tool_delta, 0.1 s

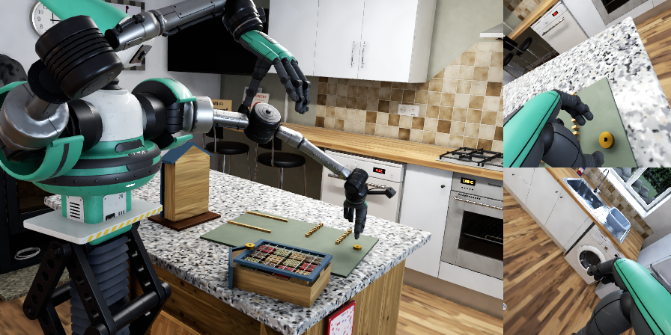R 49 82 899, 0 100 0, 89 0 -46, 96, tips 15 -12 123, 21 106 124, 4 106 125, -13 107 122, -28 104 102. L 372 536 1435, -1 100 0, -31 0 -95, 47, tips 15 -16 124, 24 -78 125, 6 -78 125, -10 -40 66, -22 -39 60. Base. Camera 608, 1 23 97, 100 -5 0

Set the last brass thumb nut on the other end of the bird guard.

R500500500 L502499511500501504501t501500500i500499500m500501500r500500500l500500500 B500500500
